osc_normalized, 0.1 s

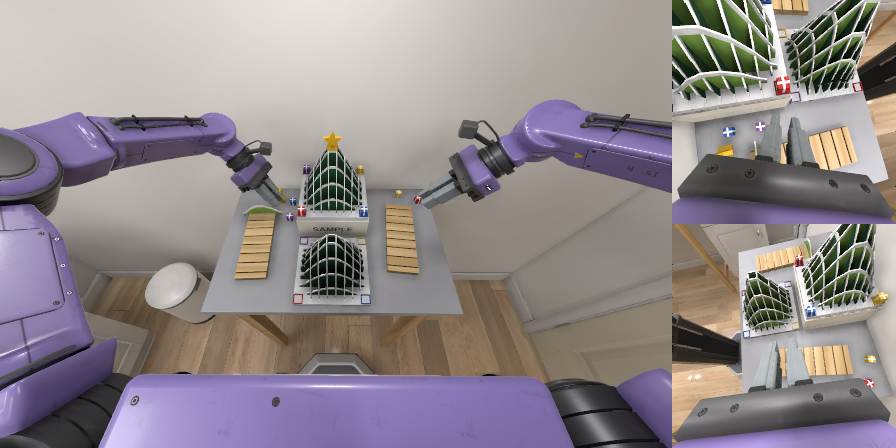R 458 -201 1131, 0 64 -77, 100 0 0, 13. L 550 173 1022, -21 -50 -84, -94 35 3, 13. Base. Head 0 54. Camera 123 0 1502, 58 0 -81, 1 -100 0

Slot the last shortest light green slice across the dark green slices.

[0.000, 0.000, 0.000, 0.000, 0.000, 0.000, 0.71, 0.057, 0.094, -0.029, -0.015, -0.012, 0.114, 0.71, 0.000, 0.000, 0.000, 0.000, 0.000]
